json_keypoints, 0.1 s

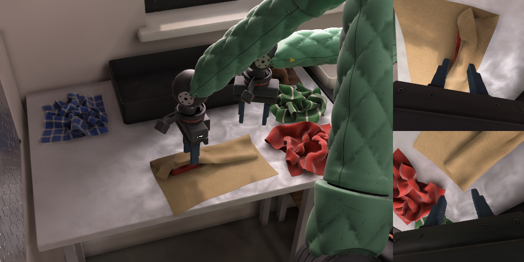R 652 277 90, 0 0 -100, 23 97 1, 50. L 574 450 51, 0 1 -100, 96 29 0, 36. Camera -356 519 943, 75 -7 -66, -9 -100 0
{"right": {"points": [651.6, 276.9, 210.4, 643.9, 243.4, 90.2, 660.3, 311.4, 90.6]}, "left": {"points": [573.7, 448.9, 170.6, 600.5, 458.1, 50.7, 546.7, 441.7, 50.6]}}

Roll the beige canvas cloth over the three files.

{"right": {"points": [662.6, 265.6, 211.4, 652.8, 232.5, 91.3, 673.2, 299.4, 91.5]}, "left": {"points": [572.8, 446.4, 157.0, 599.8, 454.9, 37.0, 546.2, 437.9, 36.9]}}
